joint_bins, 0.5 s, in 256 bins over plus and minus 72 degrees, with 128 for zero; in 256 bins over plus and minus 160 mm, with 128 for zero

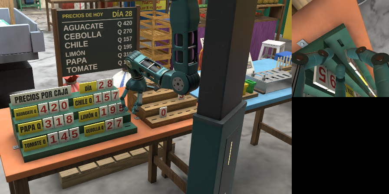R joints 6 -14 118 -24 -93 -105, 312 -29 109, 5 26 -96, -13 96 26, 28, tips 0 -22 152, 19 11 152, -19 11 152. Torso joints 827. Base. Camera -473 965 709, 53 -75 -39, -81 -59 2

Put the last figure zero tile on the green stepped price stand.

184 125 133 144 148 79 49 128 128 128 128 128 128 128 128 128 128 128 128 128
